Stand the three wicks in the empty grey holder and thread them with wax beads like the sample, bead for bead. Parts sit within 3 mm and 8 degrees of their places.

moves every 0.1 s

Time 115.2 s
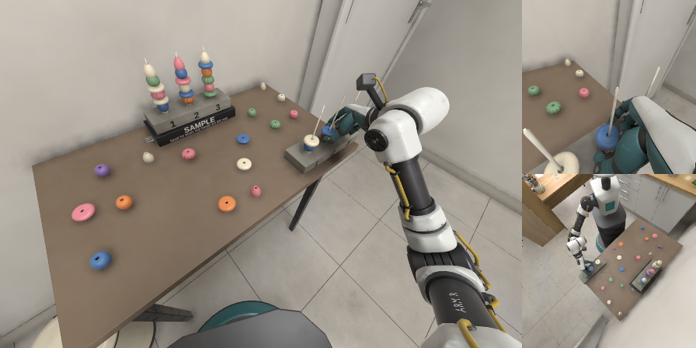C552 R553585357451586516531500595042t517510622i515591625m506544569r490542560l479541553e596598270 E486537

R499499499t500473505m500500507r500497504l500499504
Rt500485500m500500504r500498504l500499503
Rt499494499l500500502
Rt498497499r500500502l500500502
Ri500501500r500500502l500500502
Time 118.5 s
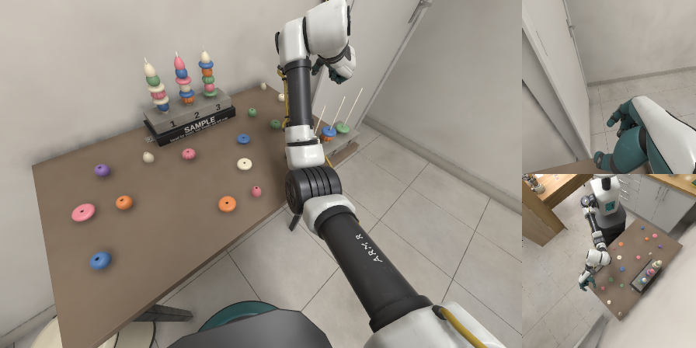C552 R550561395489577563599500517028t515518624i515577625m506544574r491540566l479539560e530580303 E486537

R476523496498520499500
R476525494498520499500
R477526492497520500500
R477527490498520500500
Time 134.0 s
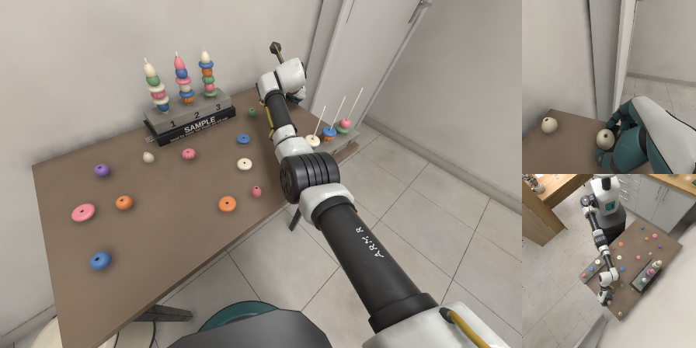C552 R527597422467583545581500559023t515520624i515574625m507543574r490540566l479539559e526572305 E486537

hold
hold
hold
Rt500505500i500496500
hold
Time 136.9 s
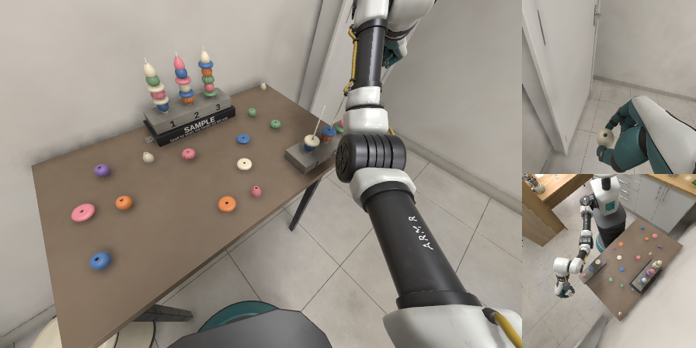C552 R584555399480591537588500548014t515527624i515567625m507545563r490542556l478542551e553562309 E486537

R552488469504502502500
R551487468504502502500
R550487467504503502500
R549487467504503502500
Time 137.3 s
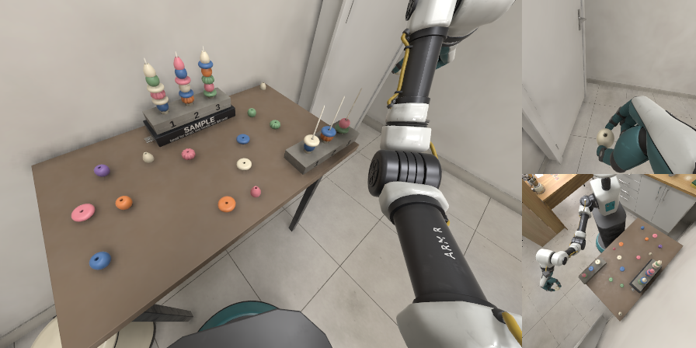C552 R604551387479588543590500545014t515527624i515567625m507545563r490542556l478542551e570567304 E486537

R548488466504504502500
R549487466504504502500
R546487467504504502500
R543487470504504502500
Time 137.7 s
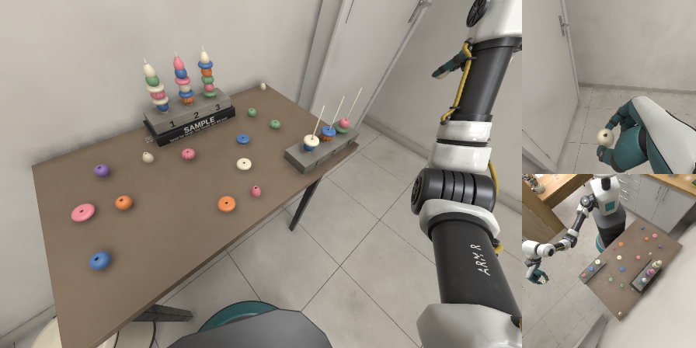C552 R623546374479585549592500540014t515527624i515567625m507545563r490542556l478542551e589568294 E486537

R535489474503504501500
R526491480502503501500
R516494487
R509496493
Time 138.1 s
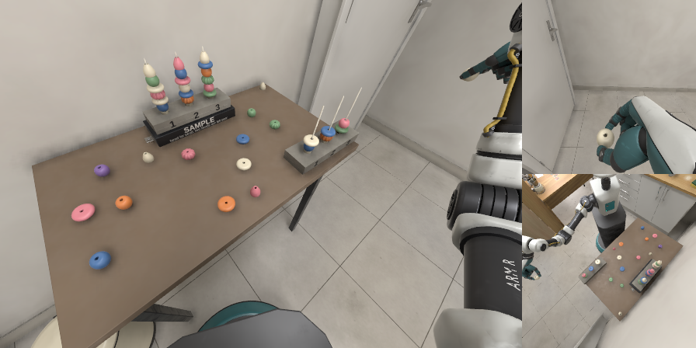C552 R632544368479583552593500537014t515527624i515567625m507545563r490542556l478542551e600566285 E486537

R504497496
R501497498501501500500
hold
hold
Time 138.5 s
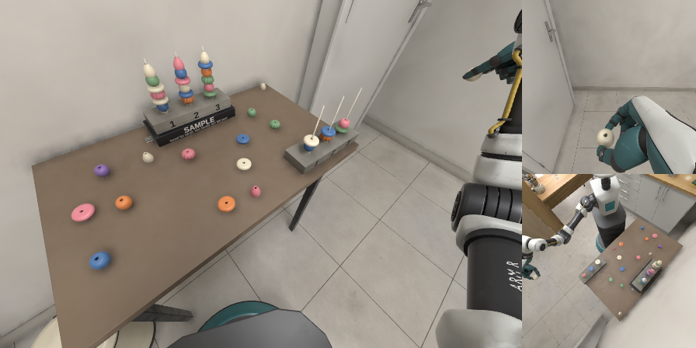C552 R633544367480583552593500536014t515527624i515567625m507545563r490542556l478542551e602566284 E486537

hold
hold
hold
R498498499
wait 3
B499500501
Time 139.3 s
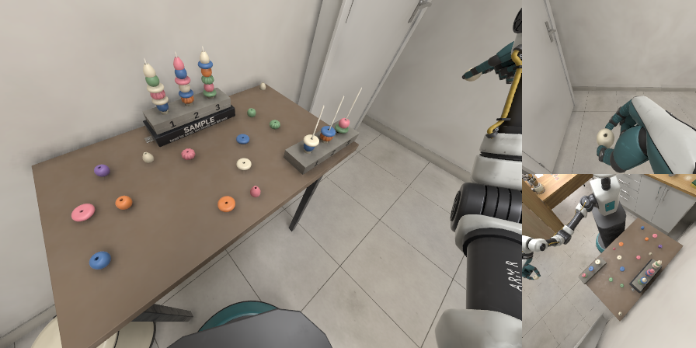C552 R633544368480583552593500536014t515527624i515567625m507545563r490542556l478542551e601566284 E486537

B493502508
R499498498 B481504522
B467506538
B455508551
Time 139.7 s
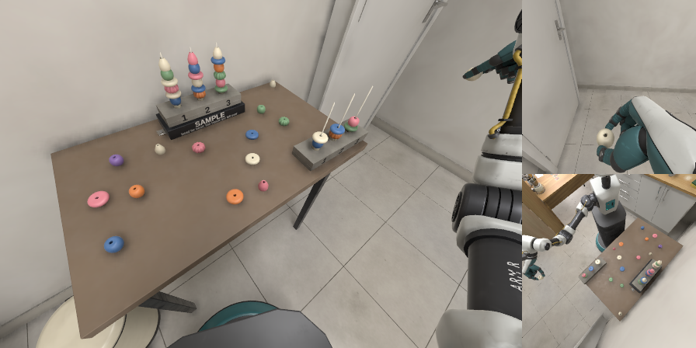C552 R633544367480583552593500536014t515527624i515567625m507545563r490542556l478542551e602566282 E486537

B446510561
B440511568
B438510571
B440510569
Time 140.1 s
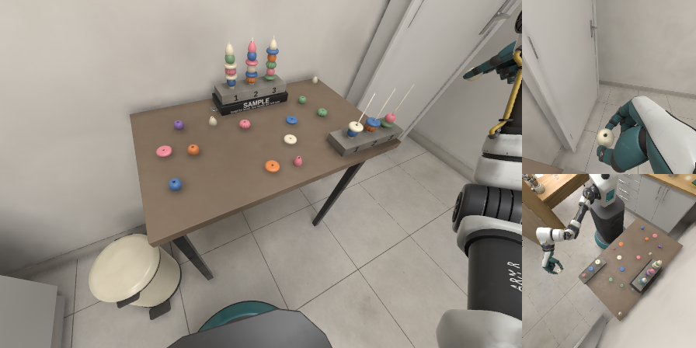C552 R633543367480583552593500536014t515527624i515567625m507545563r490542556l478542551e600566283 E486537

B444509565
B451508557
B462507545
B475505530
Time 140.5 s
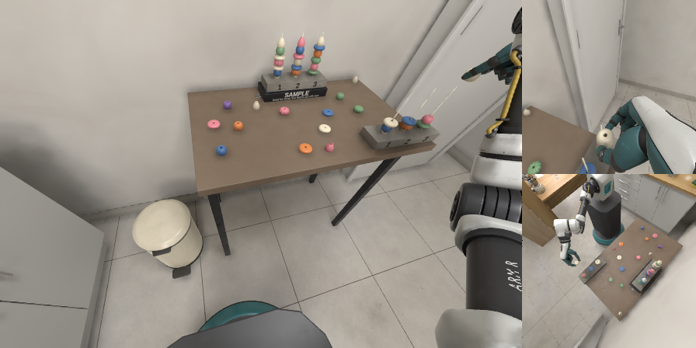C552 R633544368480583552593500536014t515527624i515567625m507545563r490542556l478542551e600567285 E486537

B489503514
hold
hold
hold
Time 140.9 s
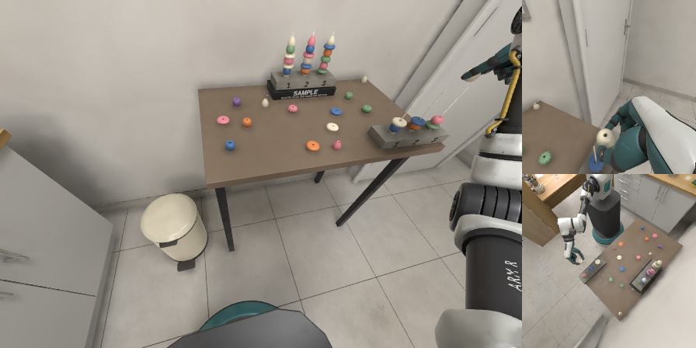C552 R633544368480583552593500536014t515527624i515567625m507545563r490542556l478542551e601566284 E486537

hold
hold
hold
hold
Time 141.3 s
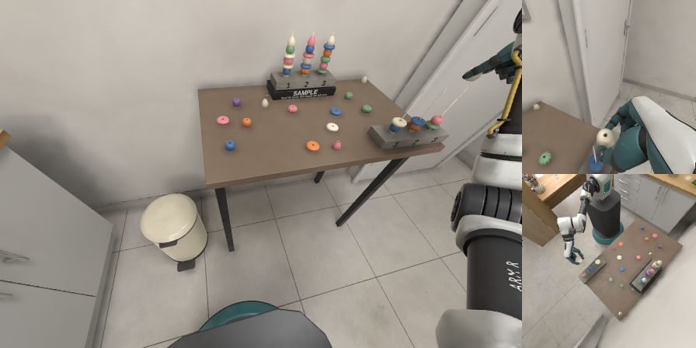C552 R633544367480583552593500536014t515527624i515567625m507545562r490542556l478542551e602566284 E486537

hold
hold
hold
R499503497500503500500
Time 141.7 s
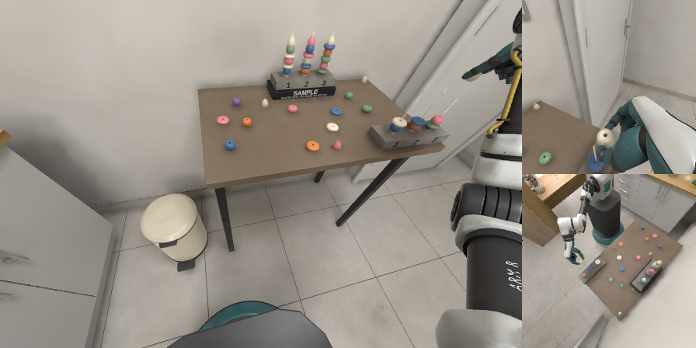C552 R633544368480583552593500536014t515527624i515567625m507545563r490542556l478542551e601566284 E486537

R499509496500505500500
R499511496500506500500
R499509497500505500500
R499504497
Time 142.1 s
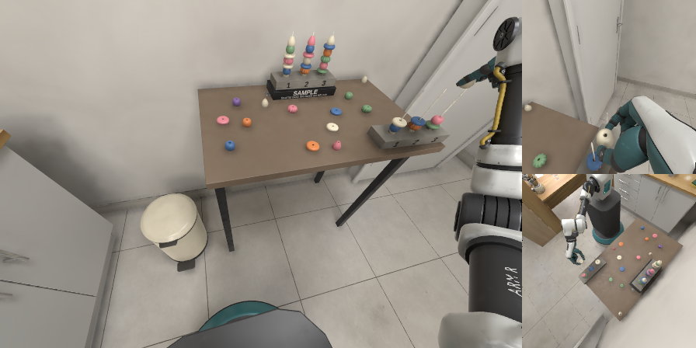C552 R633548367484583554596500529014t515527624i515567625m507545563r490542556l478542551e603569281 E486537

R499501498
R499499498
hold
hold
hold
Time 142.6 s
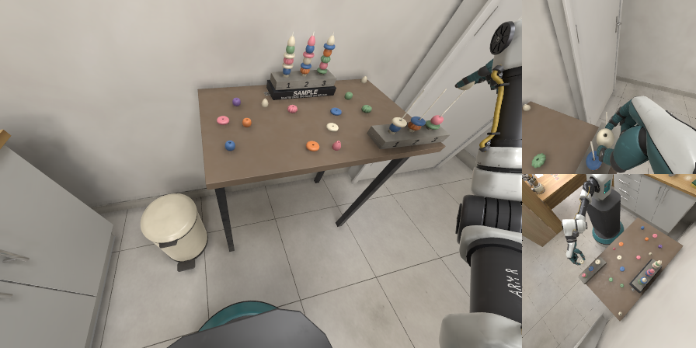C552 R633549367484583554596500529014t515527624i515567625m507545563r490542556l478542551e604570280 E486537

R496498506
R493499512
R490502515
R492504512
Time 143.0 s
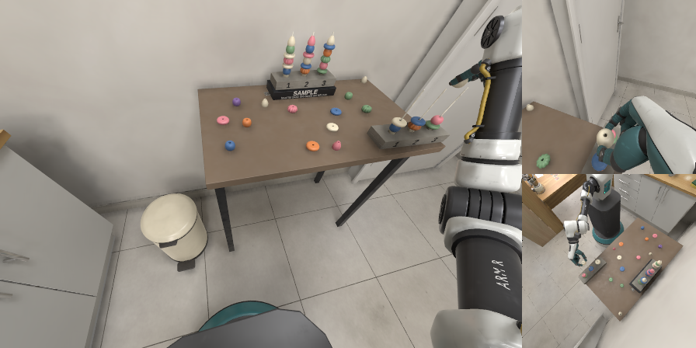C552 R631549371484583553596500529014t515527624i515567625m507545563r490542556l478542551e598570286 E486537

R495506507
R498508502
R499511499
R500514498501501500500
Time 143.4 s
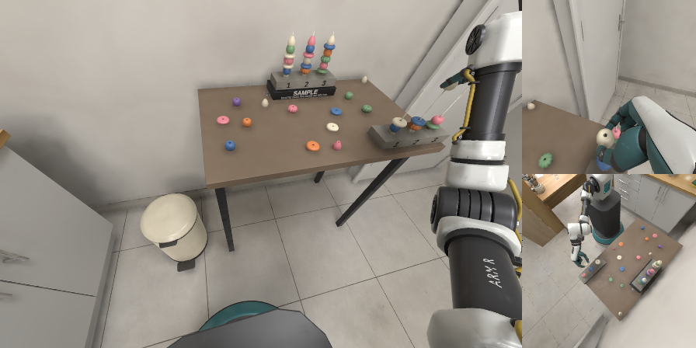C552 R630553373484583553596500529014t515527624i515567625m507545563r490542556l478542551e597572286 E486537

R500523498
R499532498
R499540498
R499539499
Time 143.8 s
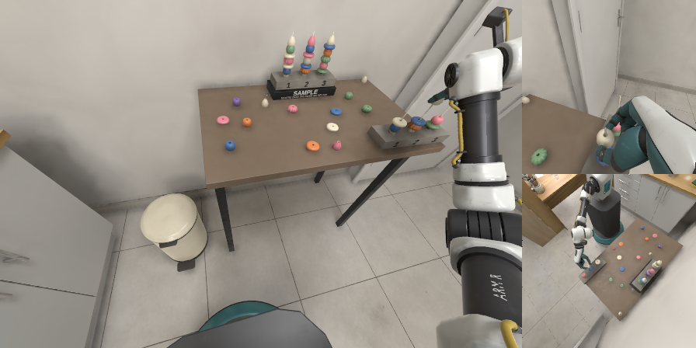C552 R630564373484583554596500528014t515527624i515567625m507545563r490542556l478542551e604577276 E486537

R499532499
R499523499t502510497r500501500
R500513498
R500506498
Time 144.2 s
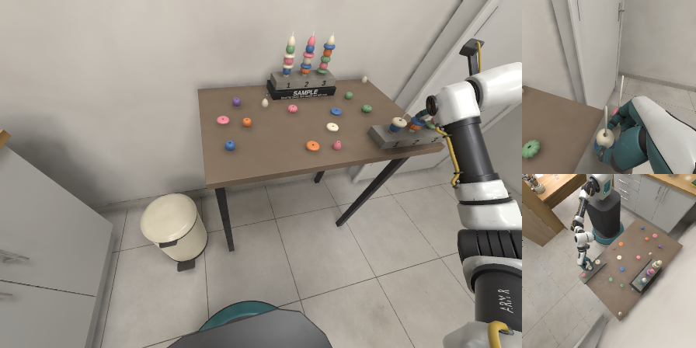C552 R630577373484583554596500528014t515527624i515567625m507545563r490543556l478542551e608579269 E486537

hold
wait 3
Rt500508498i501493498
Rt500503500i500498500
Rt500499500i500501500
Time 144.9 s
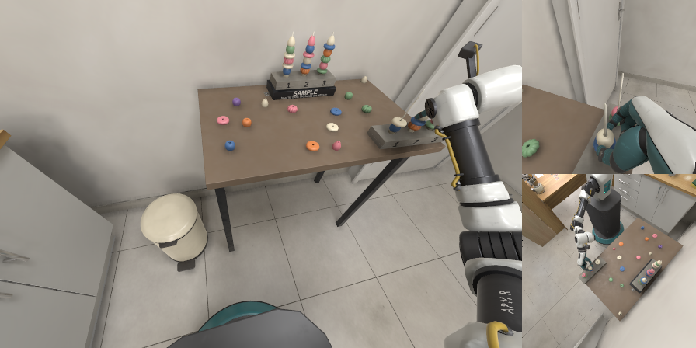C552 R630577373484583554596500528015t515526624i515568625m507545563r490543556l478542551e608579269 E486537

Rt500497500i500503500
Rt500496500i500503500
hold
Ri500502500m500499504r500499502l501498502
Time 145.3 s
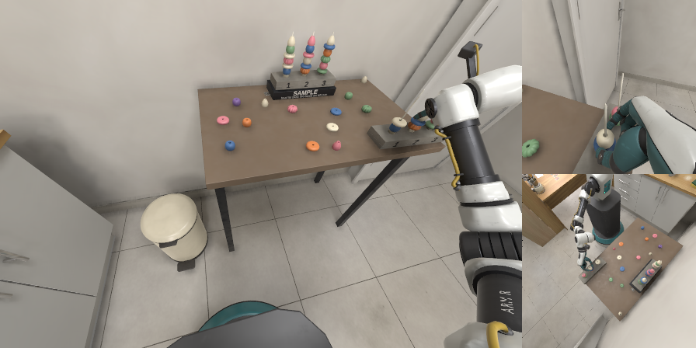C552 R630577373484583554596500528020t515523624i515571625m507545563r490543556l478542551e608579269 E486537

Rt500498500m500498507r500498506l500499503
R499496499t500497500i500503500m499499508r500499505l501498506
R499488498t500497500m499500506r500499503l500499504
R499478498t500494500i500506500m500500505r500500502
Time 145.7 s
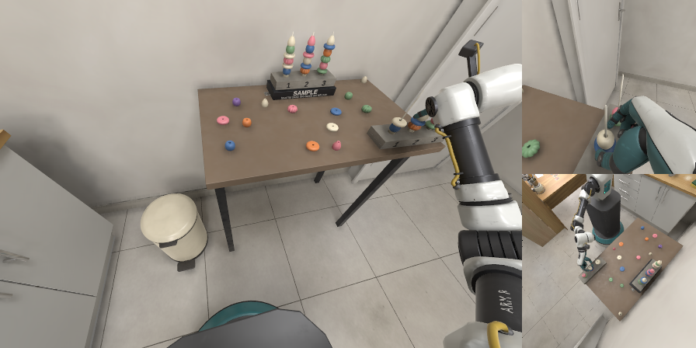C552 R630576373484583554596500528024t515520624i515574625m506544571r490541561l479540556e608579270 E486537

R499466498t500494500i500505500m500500502r500500502l500500502
R498458499500501500500i500504500m500500502r500500502
R497455501r500500502
R494458504501502500500r500500502l500500501
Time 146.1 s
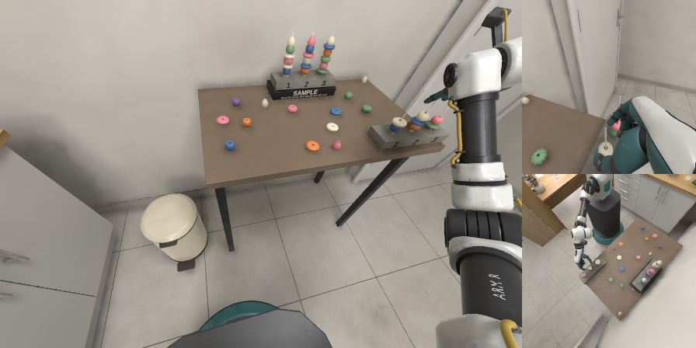C552 R630562373484583554596500527032t515515624i515579625m506543574r490541564l478540558e601576280 E486537

R490467511
R485476518502502500500r500499501
R478485528501501500500r500499501l501499501
R473492536
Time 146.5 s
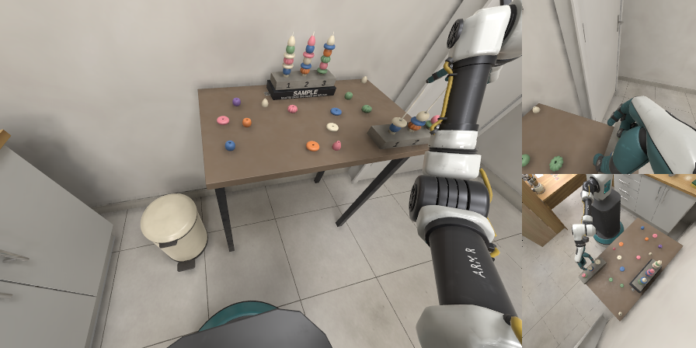C552 R626552379485582556597500525032t515514624i515579625m506544574r490541565l478540559e587571295 E486537

R470502539500501499500
R470512538500502499500
R474523534500504499500
R478532529501506500500
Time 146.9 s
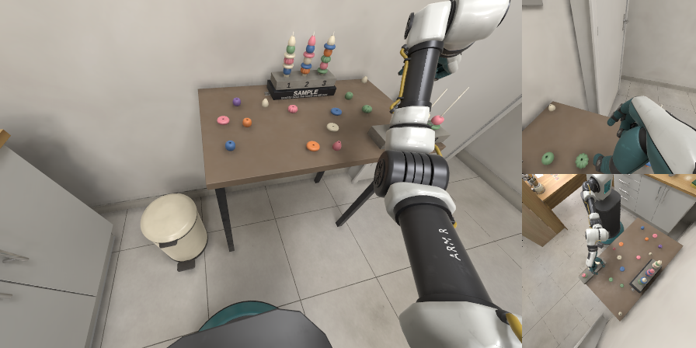C552 R614556396487582555597500523032t515514624i515579625m506544574r490540566l479539560e571566304 E486537

R483542522501507500500
R487548516501508500500
R493547508502507500500
R496542502503506500500
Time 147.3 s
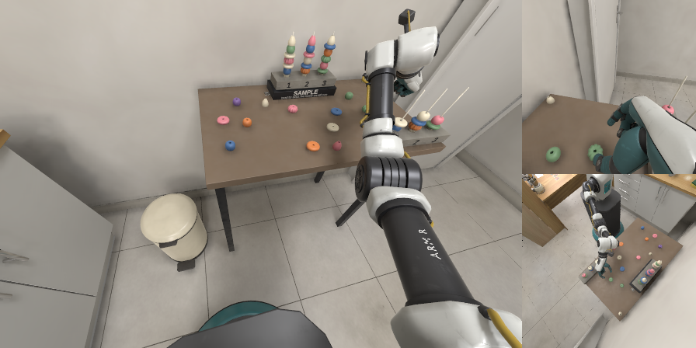C552 R609574404492582557599500513032t515514624i515579625m506544574r490540566l479539560e565573304 E486537

R500532497503504500500
R501521495
R501511495501501500500
R500504497
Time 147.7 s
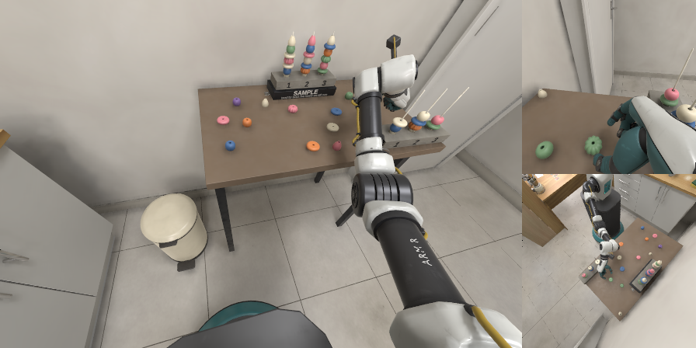C552 R610585403495580560600500510032t515514624i515579625m506544574r490540566l479539560e566581301 E486537

hold
hold
hold
R499505505
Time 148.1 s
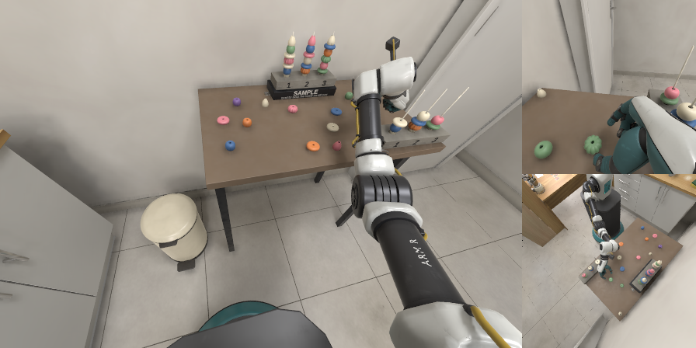C552 R610586403495580560600500509032t515514624i515579625m506544574r490540566l479539560e566581301 E486537

R499512512
R498518515
R498519514
R498518510
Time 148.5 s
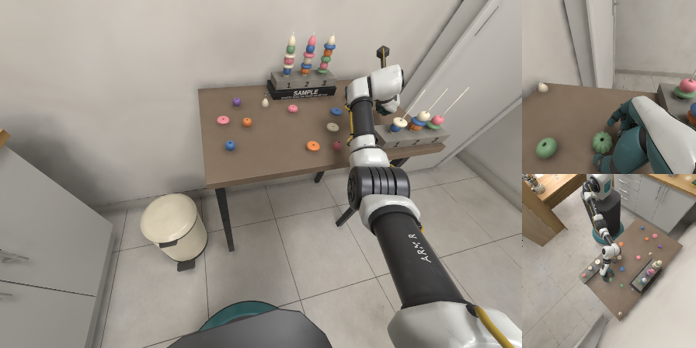C552 R609594409494580560600500509032t515514624i515579625m506544574r490540566l479539560e563577303 E486537

R499513505t500501500
R499508501t500505500i500495500l500500499
Rt500503500i500497500l500501500
R499499498t500504500i500496500
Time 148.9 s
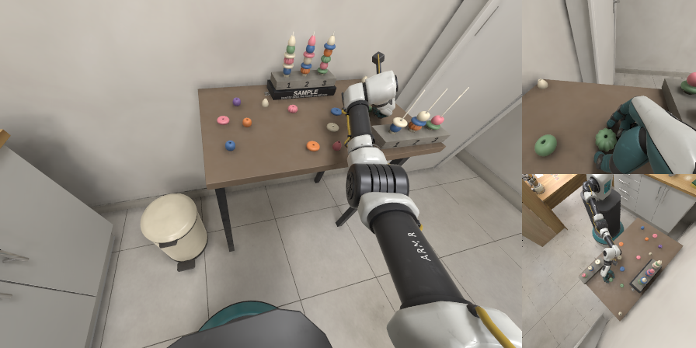C552 R609597411495580560600500509026t515518624i515575625m506543574r490540566l479539559e562576304 E486537

Rt500500501i500501500l500500501
Rt500499500i500501500
Rt500499500i500501500
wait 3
R500497497
hold
hold
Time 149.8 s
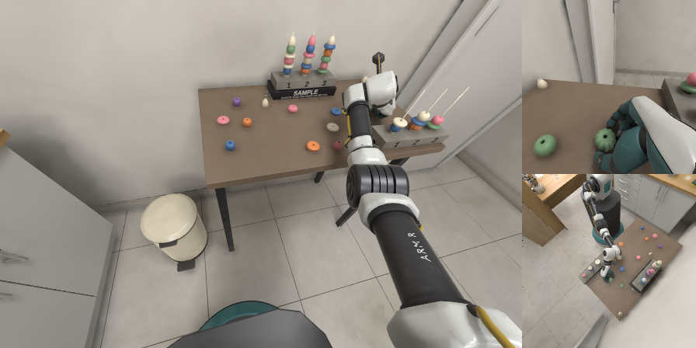C552 R610597410495580560600500509028t515517624i515577625m506544574r490540566l479539560e562577303 E486537

hold
Rt500505500i500495500
hold
Rt500505500i500495500
Rt500504500i500495500
Rt500504500i500495500
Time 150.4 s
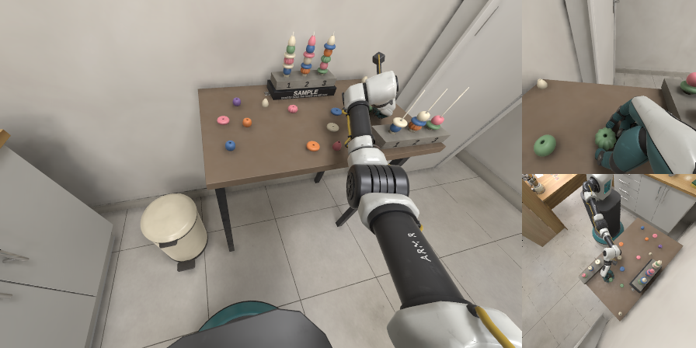C552 R610597410495580560600500509020t515522625i515571626m506543574r490540566l479539560e562577303 E486537

Rt500501500i500498500
Rt500505499i500495499m500500499r500500499l500500499
Rt500509498i501490498m500500497r500500497l501500497
R499496498t500511497i501489497
R500487498m500500497r500500497l501500497
R502475497t501512497i501488497m500500497r500500497l501500497
